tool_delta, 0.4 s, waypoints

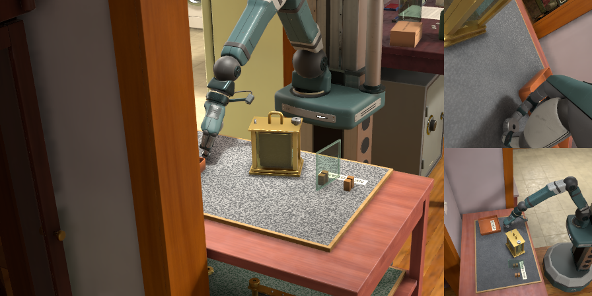R -89 867 1792, -26 96 10, -24 3 -97, 9, tips 15 30 124, 15 64 125, 7 44 63. Base. Camera 897, -2 43 90, 100 5 0

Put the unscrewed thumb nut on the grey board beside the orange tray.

R500500500500500500502t500498500i500502500m500500500 B500500500
